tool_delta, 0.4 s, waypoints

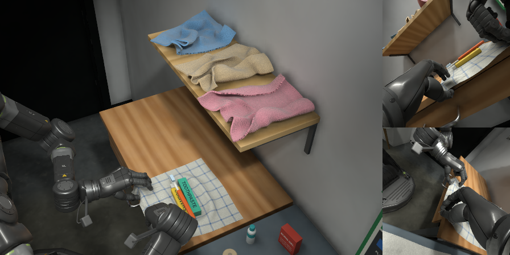R -97 969 631, -2 100 5, -42 -6 91, 0, tips 17 40 125, 24 52 125, 8 49 127, -10 43 56, -22 42 51. L -149 991 795, 65 71 27, -66 70 -27, 33, tips 15 -21 125, 23 -71 126, 7 -68 126, -10 -40 67, -21 -39 60. Base. Camera 1771, 0 68 73, 100 1 0

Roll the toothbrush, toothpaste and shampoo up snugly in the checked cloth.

R500500500499501500500t501523490i498491497m497487493r500500500l501499501 L500500494500501499483t500490498i500510499m499510498r500500498l500500499 B500500500
